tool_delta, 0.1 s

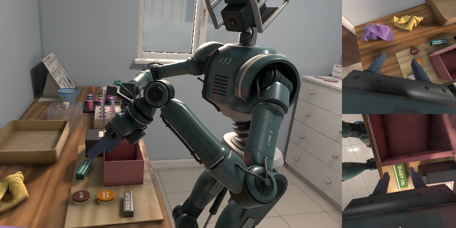R -137 475 1068, 5 99 -16, -96 0 -28, 54. L -152 317 651, -65 76 4, 29 19 94, 70. Base. Camera 545, 2 31 95, 100 -7 0

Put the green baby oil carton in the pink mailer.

R500500500 L492529549490498500500 B500500500
